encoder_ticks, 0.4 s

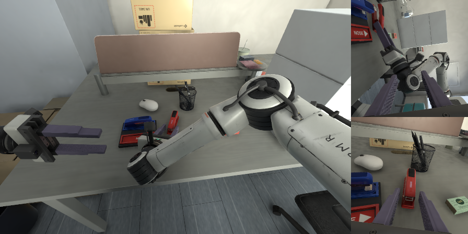R joints 91 -6 -123 94 -146 99 130, 559 -17 30, 87 -29 -39, -30 -95 2, 44. L joints 29 71 -35 102 -25 68 2, 401 178 158, 0 -99 -14, 0 -14 99, 56. Torso joints 223. Base. Head -5 41. Camera 154 -7 449, 75 -6 -66, -8 -100 0
3089,1985,653,3123,384,3172,3527,44,2374,2856,1650,3212,1759,2819,2071,56,223,0,0,2048,1997,2519

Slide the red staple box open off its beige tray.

3091,1985,656,3130,386,3179,3528,52,2371,2858,1651,3215,1761,2816,2070,56,223,0,0,2048,1997,2518
